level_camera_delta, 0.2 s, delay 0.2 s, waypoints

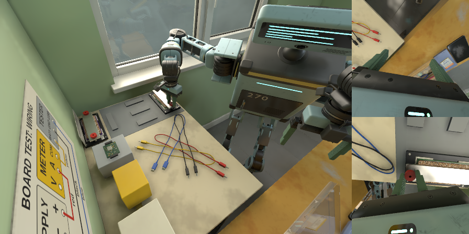R -24 554 696, 2 100 0, -78 1 62, 26. L 371 372 266, 0 100 0, 91 0 -41, 110. Base. Camera 606, 0 69 72, 100 0 0

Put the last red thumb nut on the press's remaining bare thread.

R498501498501606501490 L499500499 B500500500
